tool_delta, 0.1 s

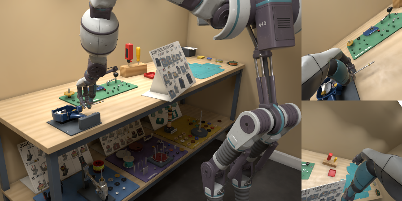R 166 17 1769, 0 100 0, -44 0 90, 119, tips 21 -14 152, 30 130 154, 6 130 155. L -288 530 1262, 0 100 0, 74 0 -67, 0, tips 22 -48 153, 34 -69 154, 9 -68 155. Base. Camera 584, 1 37 93, 100 -3 0

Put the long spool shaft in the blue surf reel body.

R500500500t500500500 L495500501500500500499t500498499i500501499m500501499 B500500500
